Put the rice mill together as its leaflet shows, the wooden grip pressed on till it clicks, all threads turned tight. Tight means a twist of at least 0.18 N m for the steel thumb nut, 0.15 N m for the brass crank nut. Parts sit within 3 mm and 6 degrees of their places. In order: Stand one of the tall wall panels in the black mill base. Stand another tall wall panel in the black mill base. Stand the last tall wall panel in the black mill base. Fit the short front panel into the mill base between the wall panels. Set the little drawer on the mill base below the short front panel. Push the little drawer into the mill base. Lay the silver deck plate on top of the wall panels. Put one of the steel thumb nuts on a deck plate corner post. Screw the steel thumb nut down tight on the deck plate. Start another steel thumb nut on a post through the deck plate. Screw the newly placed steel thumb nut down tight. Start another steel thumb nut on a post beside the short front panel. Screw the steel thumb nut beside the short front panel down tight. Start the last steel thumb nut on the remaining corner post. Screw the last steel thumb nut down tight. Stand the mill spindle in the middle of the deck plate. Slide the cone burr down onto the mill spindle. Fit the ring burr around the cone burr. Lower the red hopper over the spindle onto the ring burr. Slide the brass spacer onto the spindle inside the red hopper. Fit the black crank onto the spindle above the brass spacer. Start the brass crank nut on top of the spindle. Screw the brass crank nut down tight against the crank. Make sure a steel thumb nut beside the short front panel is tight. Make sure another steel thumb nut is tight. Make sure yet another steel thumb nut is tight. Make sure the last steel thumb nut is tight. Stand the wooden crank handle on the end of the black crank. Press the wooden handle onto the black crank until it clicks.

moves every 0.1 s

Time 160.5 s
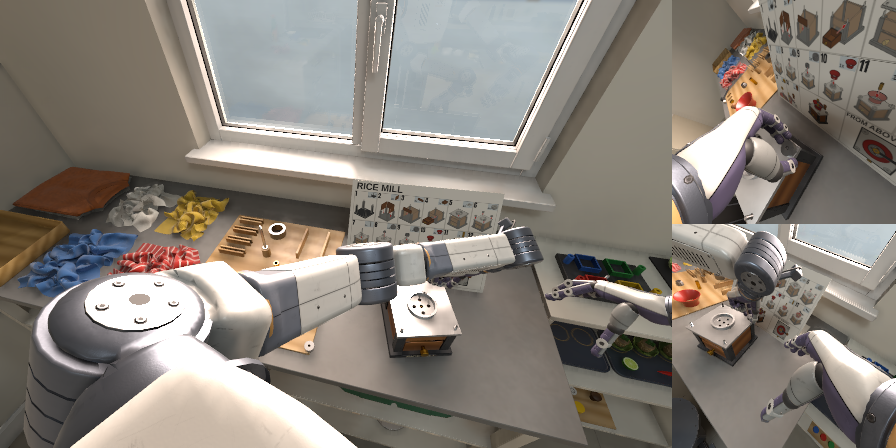C544 R619632317457590493483500599096t515488623i521606624m504606625r487607622l472604602e611598224 L570656358500600500589500454030t515476624i524430626m506431625r490460566l479461560e514598322

hold
hold
Lt500495500i500507499m500505500
L501500500500502500500
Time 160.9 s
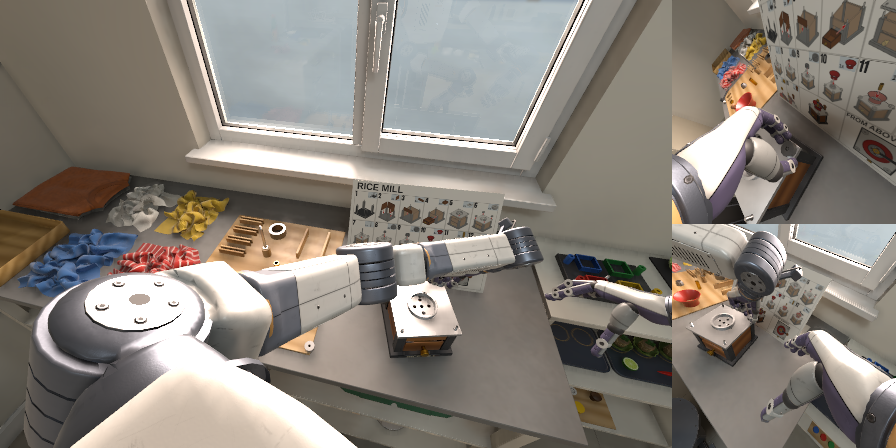C544 R619632317457590493483500599096t515488623i521606624m504606625r487607622l472604602e611598224 L570656358500600500589500454028t515475624i524432626m506432625r490460566l479461560e514598322

Lt500495500m500505500
L500500501500506500500t500496499m500501499
L500500501500524500500t501486496i499507498m499505497r500500498l500499498e479506514
L500500500500544500500t502479493i498510497m499508496r500500497l501500497
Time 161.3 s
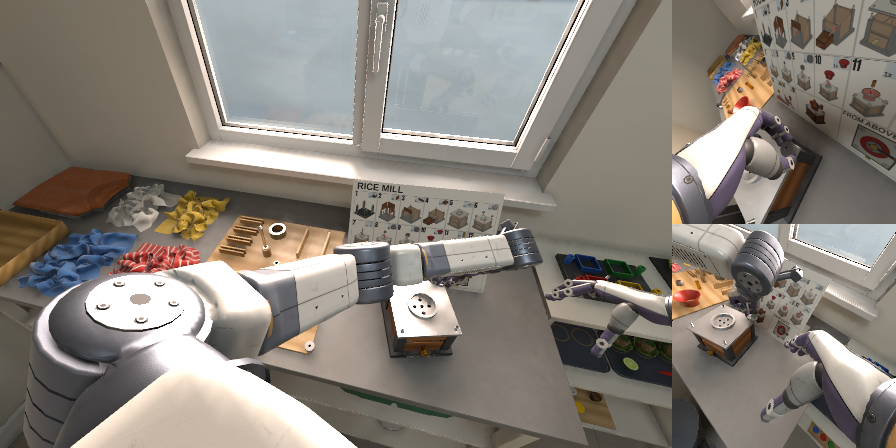C544 R619632317457590493483500599096t515488623i521606624m504606625r487607622l472604602e612598224 L570656358500600500586500449020t515471624i524436625m506436625r490460566l479461559e512599323

L499501500500558500500t502481493m500509496l501499497
L498500500500561500500t502480493i498510497m500510496r500500497l501499497
L498500500500561500500t502478491i498511496m500511495r500500497e445495531
L499500501500561500500t501476490i498512495m500512495r500500497l500500498
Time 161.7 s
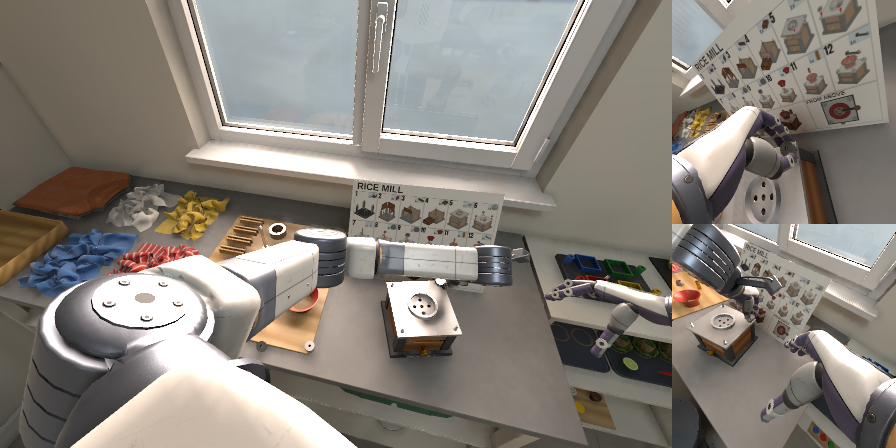C544 R619632317457590493483500599096t515488623i521606624m504606625r487607622l472604602e612598224 L570656358500600500519500402016t517469624i523437625m506437624r490460562l479460555e492601334

L499500501500561500500t500477491i499511496m500510496r500500497l500500498
L499500501500561500500t499478491l500500498e450482523
L499500501500562500500t499478492r500499497l500499498
L499500501499560500500t499479492l500499498
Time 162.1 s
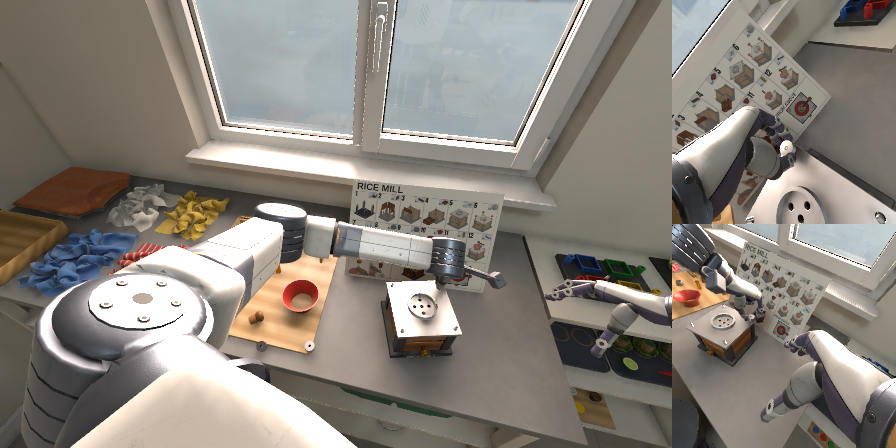C544 R619632317457590493483500599096t515488623i521606624m504606625r487607622l472604602e612598224 L570656358499600500442500418016t517468623i524438624m506437624r491460559l479460553e473594344

L500500501499554500500t499480493i498510497e477472516
L500500501499546499500t499481493m500510496r499499499l500499499
L500500501499542499500t500482493i498509497m500509496
L500500501499538500500t500482494m500509497r499499499
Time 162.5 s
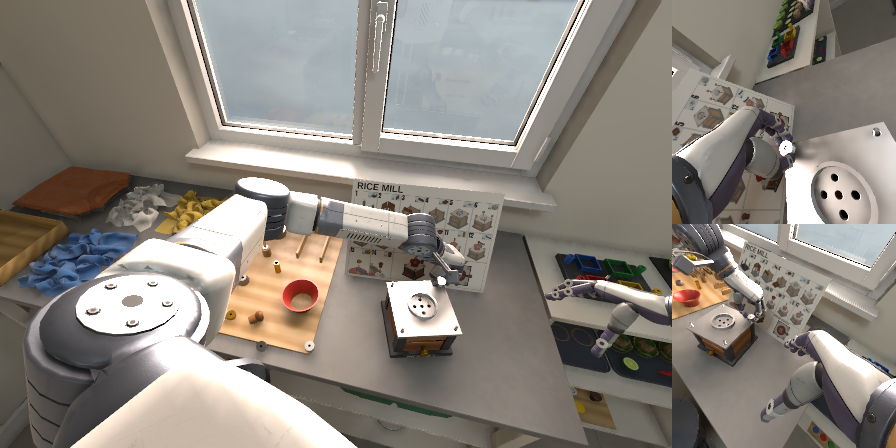C544 R619632317457590493483500599096t515488623i521606624m504606625r487607622l472604602e612598224 L570656358499600500404499470016t515468623i524438625m506436624r490459557l478458551e467585349

L500500502500536500500t501483494r500499499
L500500502500535500500t501482493m500510496r500498499
L500500502500537500500
L501500501500539500500
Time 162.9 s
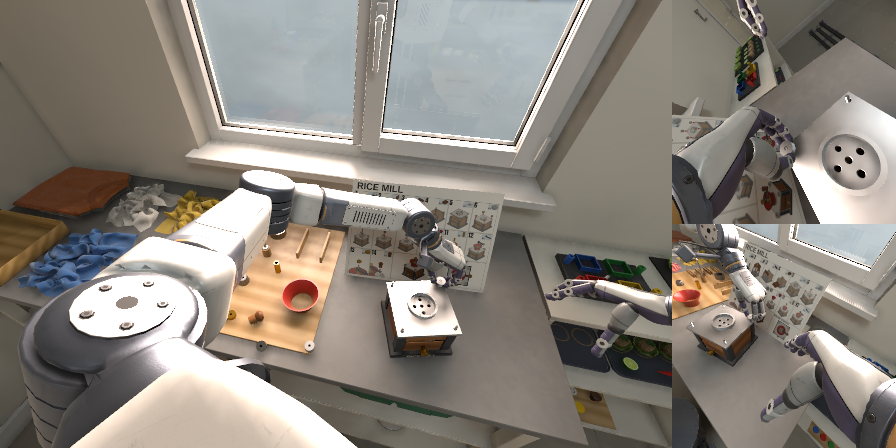C544 R619632317457590493483500599096t515488623i521606624m504606625r487607622l472604602e612598224 L569656358499600500401499511016t515468623i524438625m506436624r490457556l478458551e470583349

L501499501500541499500e527517490
L501500501499547500500t500480493i498510497
L501500501499554500500
L501499500500545500500
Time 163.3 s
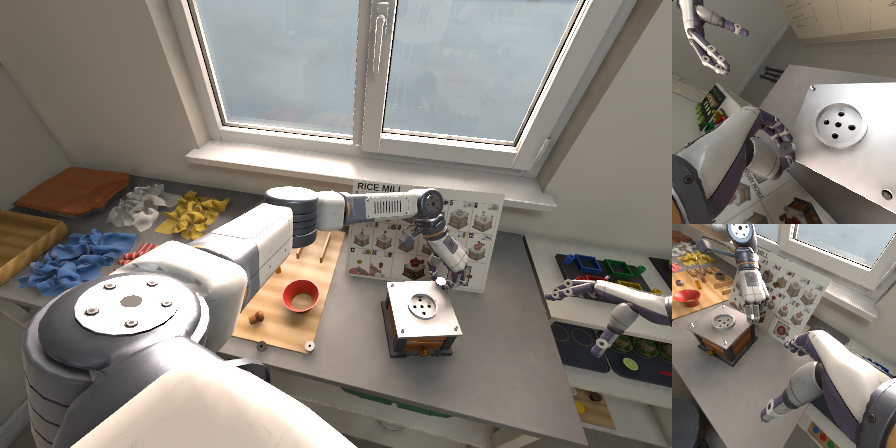C544 R619632317457590493483500599096t515488623i521606624m504606625r487607622l472604602e612598224 L570656358500600500428500570016t515468623i524438625m506436624r490457556l478458551e485588344

L501499500500526500500
hold
hold
Lt500481494i498509497m500509497
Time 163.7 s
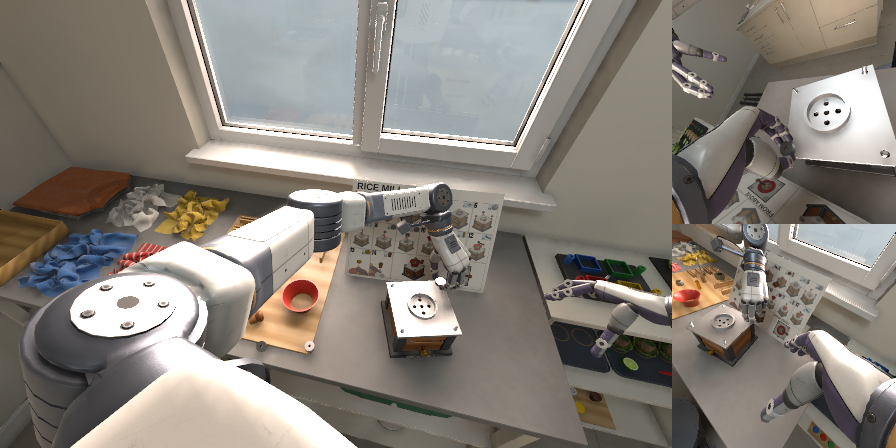C544 R619632317457590493483500599096t515488623i521606624m504606625r487607622l472604602e612598224 L570656358500600500446500584016t515469623i524438625m506437624r490457556l478458551e493587342

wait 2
L501499500
Lt500483494i498508497m501507497
Lt500484494
Lt500485495i498507498
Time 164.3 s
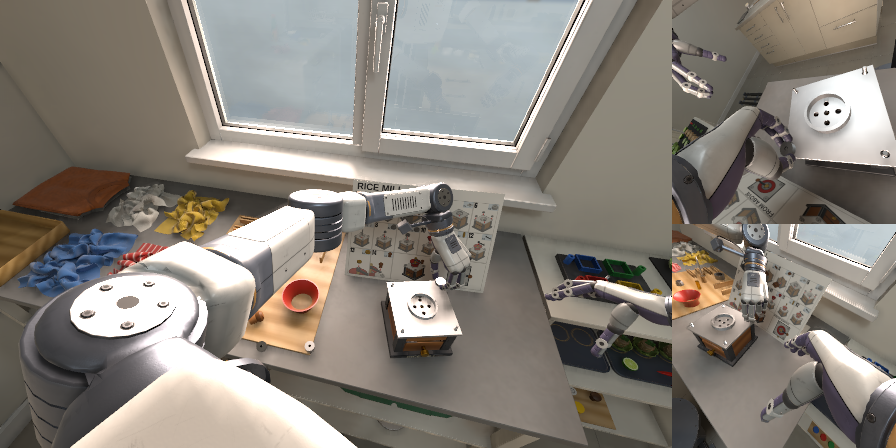C544 R619632317457590493483500599096t515488623i521606624m504606625r487607622l472604602e612598224 L570656358500600500446500584017t515469624i524438625m507436625r490457556l478458551e493587342

hold
Lt500482494i498509497m499508497
Lt500487496i499506498m500506498
Lt500496499i500502499m500502499
L501499500500494500500t500501500i500499500m501499500
L501499500500474500500t500503500i500496500m500497500
L500500501500455500500t500503500i500496500m500496500
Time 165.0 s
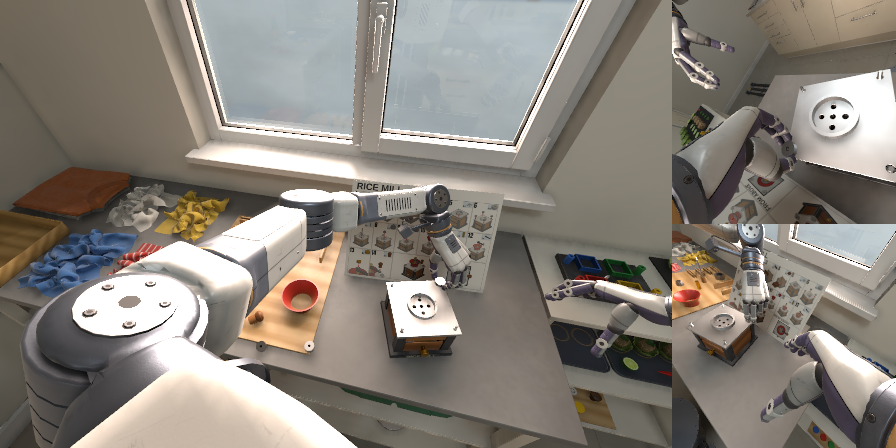C544 R618633317457590493483500599096t515488623i521606624m504606625r487607622l472604602e611598224 L570656358500600500431499572023t515472624i524435625m507434625r490457556l478458551e488588343

L498500500500448500500m500497500
L498500499500451500500t500501500i500499500e456495510
L499500499500456500500t500502500i500499500r500502504l500502502
L501500499500459499500i500498500m500499500r500501503l500501503
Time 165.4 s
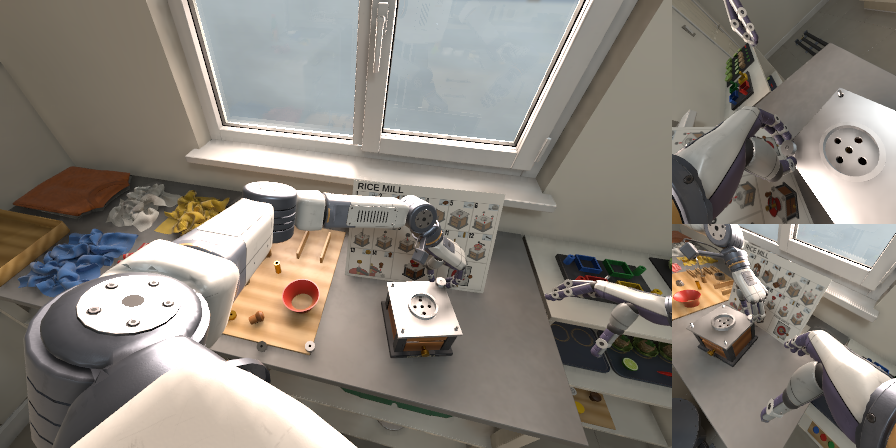C544 R619632317457590493483500599096t515488623i521606624m504606625r487607622l472604602e612598224 L570656359499600500402499517027t515474624i524433625m507432625r490458558l478459552e471587347

L501500499500461499500l501503503e484499502
L500501498500462499500i500499501r500503504l501501505
L499501499500460500500r500503504
L500500500500458500500r500502504l500500503
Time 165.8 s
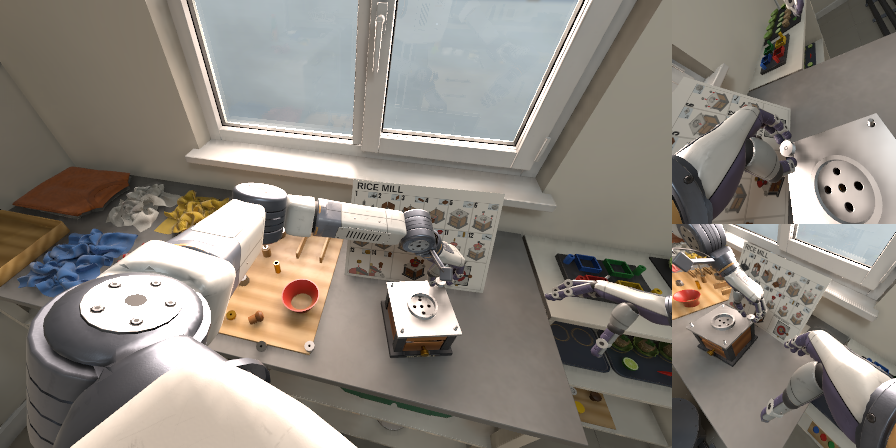C544 R619632317457590493483500599096t515488623i521606624m504606625r487607622l472604602e612598224 L569656358499600500406499467029t515475624i524431626m507431625r490461563l479461557e466588347

L501499501500454500500t500501501l500500502
L502499501500448500500r500500502l500500502
L501500501501441500500
L501500500501438500500r500499501e541522481
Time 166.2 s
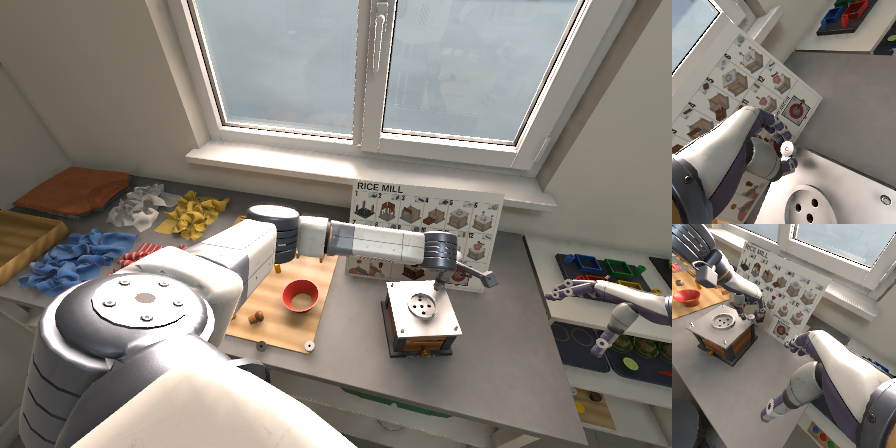C544 R619632317457590493483500599096t515488623i521606624m504606625r487607622l472604602e612598224 L570655358500600500448500415030t515476625i524431626m507431625r490461565l478461559e472596343

L500500500501437500500m500500501r500499501
L500500500500437501500r500499501
L500502500500438501500e557511472
L501501500500438501500
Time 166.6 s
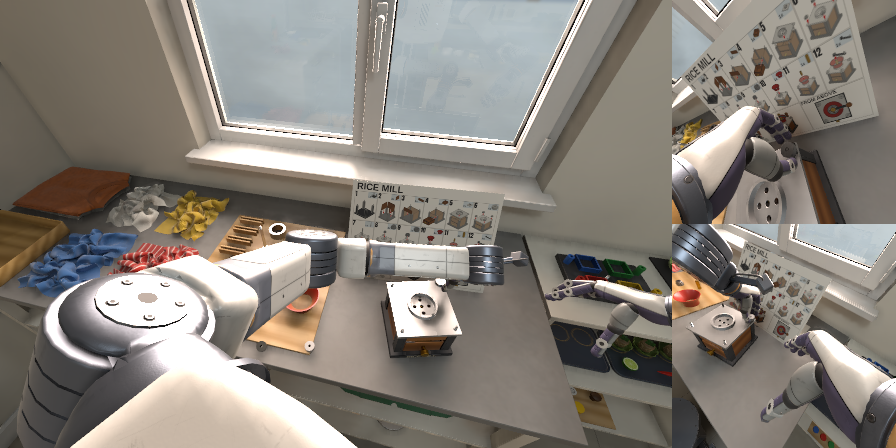C544 R619632317457590493483500599096t515488623i521606624m504606625r487607622l472604602e612598224 L570656358501600500527500404030t515476625i524431626m507431626r490460566l478461560e490603334

L501500500500437501500
L500500499499438501500
L499501498499445501500
L499501498499465501500
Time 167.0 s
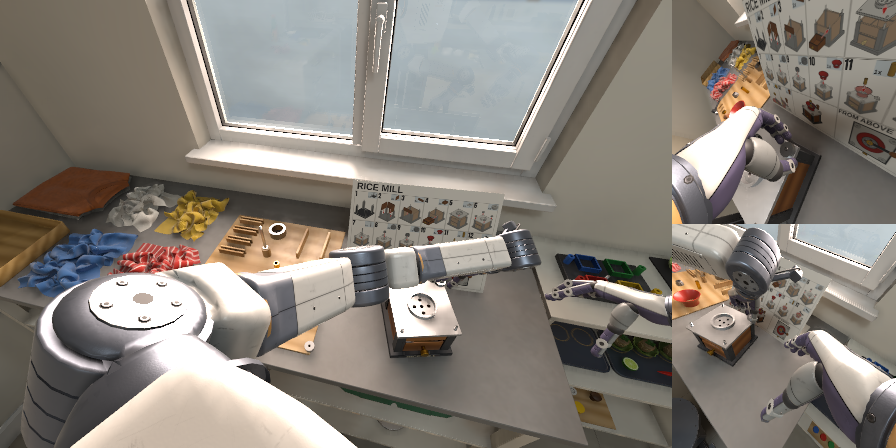C544 R619633317457590493483500599096t515488623i521606624m504606625r487607622l472604602e611598224 L570656358501600500586499449030t515476625i524431626m507431626r490460566l478461560e511600322

hold
hold
hold
hold
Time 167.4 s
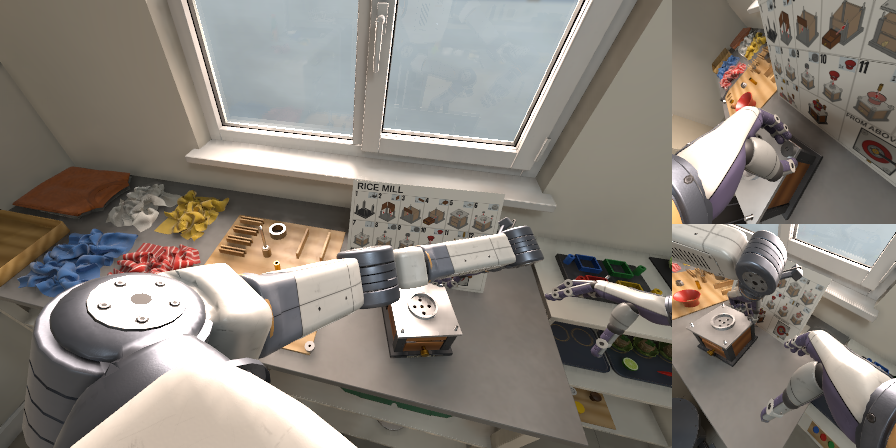C544 R619632317457590493483500599096t515488623i521606624m504606625r487607622l472604602e612598224 L570656358500600500589500454030t515476625i524431626m507431626r490460566l478461560e515599320

hold
hold
hold
hold
Lt500496500i500504500m500503500
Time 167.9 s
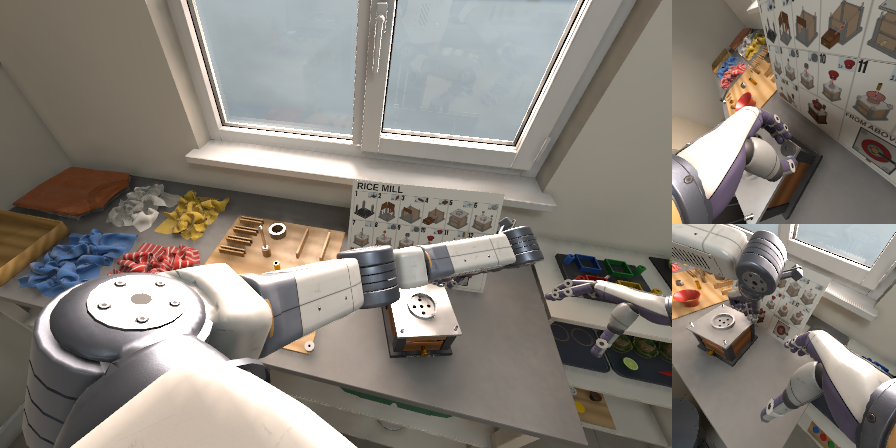C544 R619633317457590493483500599096t515488623i521606624m504606625r487607622l472604602e611598224 L570656358500600500589500454030t515476625i524431626m507431626r490460566l478461560e515599320

L500501499500501500500t500493500i500506500m500506500
L500501499500502501500t500493499i500504499m500503499
L500500500500506500500t502480494i499510497m499510496r500500498l501500498e494501505
L500500501500524500500t502479493i498510497m499510496r500500497
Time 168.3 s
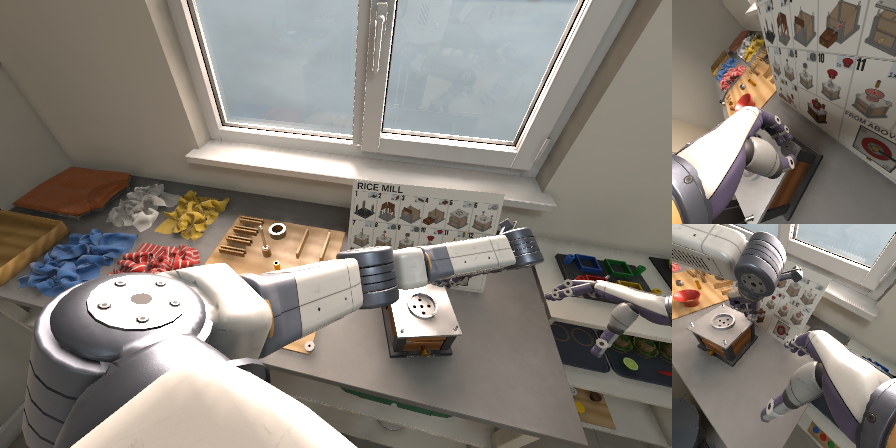C544 R619633317457590493483500599096t515488623i521606624m504606625r487607622l472604602e611598224 L570656358500600500587500451019t515470624i524436625m506436625r490460565l479461559e514599321

L499500501500544500500i498511497r500500497l501500497
L498499500500558500500r500500497e446513529
L498500500500561500500i499509497r500500497l501500498
L499500501500562500500t501483494i499508497m500507497r500500497l500500498e443497532
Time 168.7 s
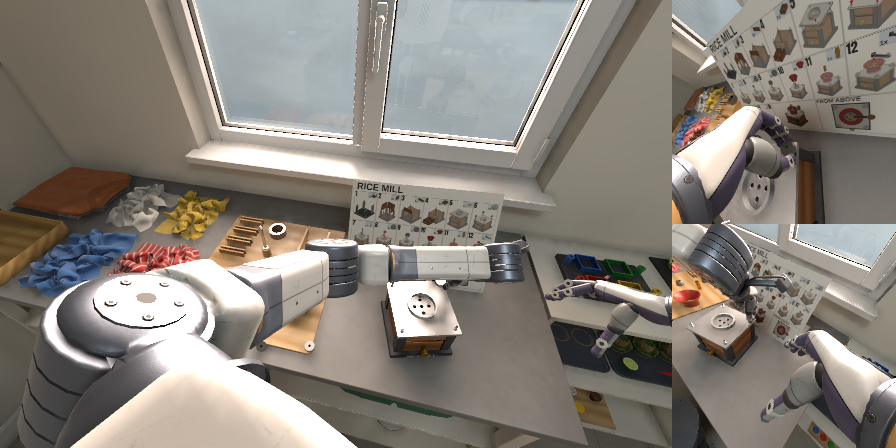C544 R619632317457590493483500599096t515488623i521606624m504606625r487607622l472604602e612598224 L570656358500600500539500408017t516469624i524437625m506437625r490460561l479461556e497603330

L499500501500562500500t500486495i499506498m500505498r500500497l500500498
L499499501500562500500t500488496m500504498l500500498e445485528
L500500501500561499500t500487496r500499497l500499498
L500500501499562499500t500484495i499509498m500507498l500499498
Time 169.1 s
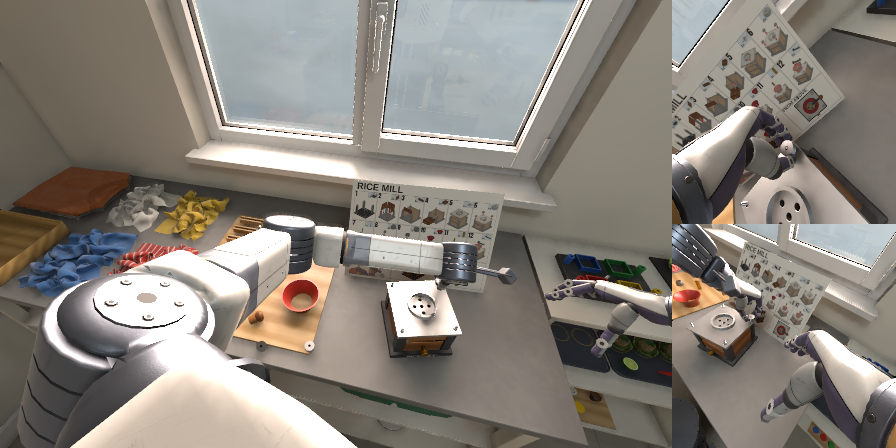C544 R619632317457590493483500599096t515488623i521606624m504606625r487607622l472604602e612598224 L570656358499600500460500408018t516470624i524436625m506437625r490460558l479460553e477599340

L500499500499561499500t500481494i499510497m500508497l500499498e464476518
L500499500500555500500t500480493r499499499e476470518
L500500500500548499500t500482494i498510497l500499499
L500500500499543499500t501484495i498509497r500498499
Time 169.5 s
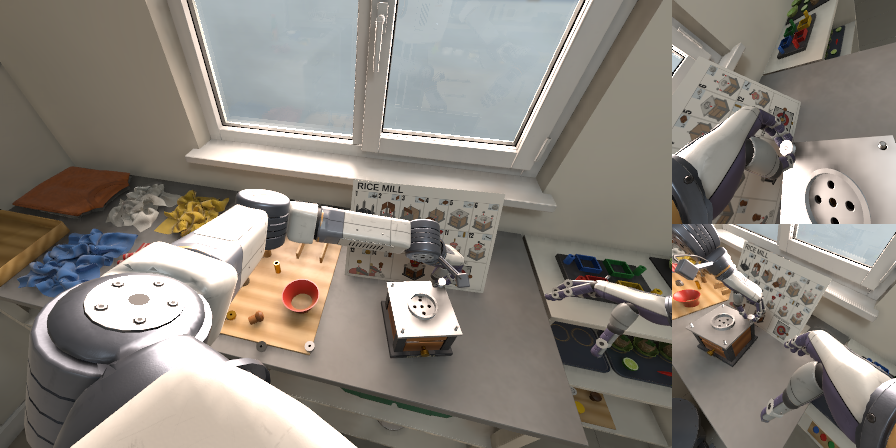C544 R619632317457590493483500599096t515488623i521606624m504606625r487607622l472604602e612598224 L570656358499600501409499458017t514469624i524437625m506436625r490459557l478459551e467589347

L500500501499540499500m500508497
L501500501499538500500t501485496i499508498
L501500501500538500500
L501500501500540500500m500507497r499499500
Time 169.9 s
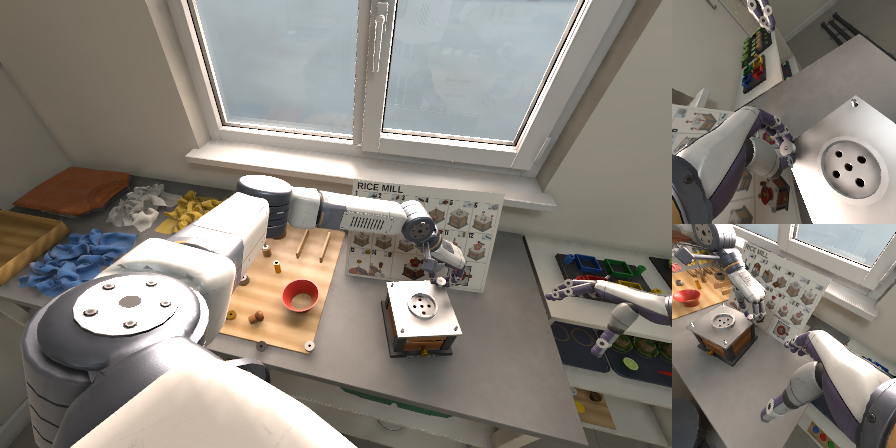C544 R619632317457590493483500599096t515488623i521606624m504606625r487607622l472604602e612598224 L570656358499600500400499508018t514469624i524437625m506436625r490457556l478458551e469584349

L501500500500542500500t501486496i499507498m500506498
L501500500499545500500t501489496i499505498m500505498
L501500500500551499500t500490497m500504498
L501500499500553499500t500491498i499505499m500504499
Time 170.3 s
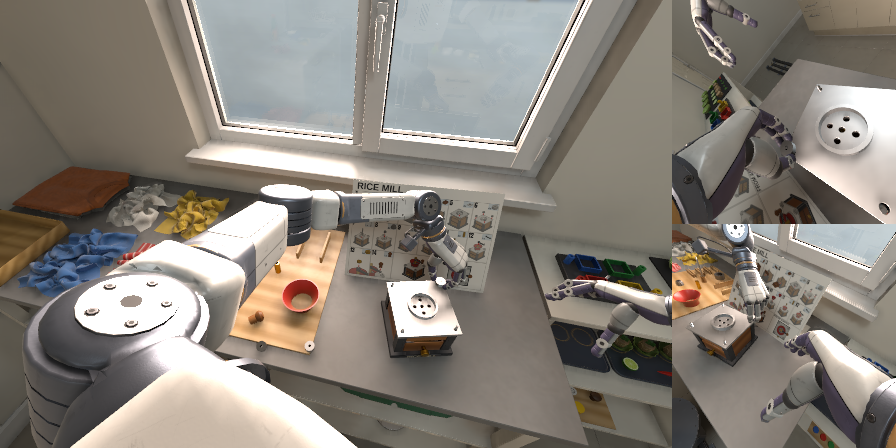C544 R619632317457590493483500599096t515488623i521606624m504606625r487607622l472604602e612598224 L570656358499600500421500561018t515470624i524436625m506436625r490457556l478458551e481587345

L501499499500538499500t500487496i499507498m500505498
L500499499500518500500t501480494i498510497m499508497
Lt501481493i498508497m499507497
Lt500482495i499507498m500506498
